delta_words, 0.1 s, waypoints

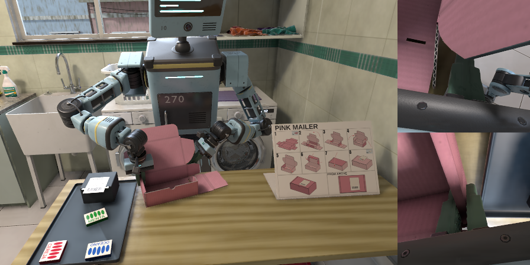R -255 617 891, -4 99 13, -94 1 -35, 9. L -46 611 1027, -68 69 -24, -34 0 94, 0. Base. Camera 1440, -1 40 91, 100 2 0

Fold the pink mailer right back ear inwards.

R down 4 away 1 cw 1 close 3 L right 42 up 3 near 51 tipaway 5 cw 2 tipright 3 open 1 B500500500
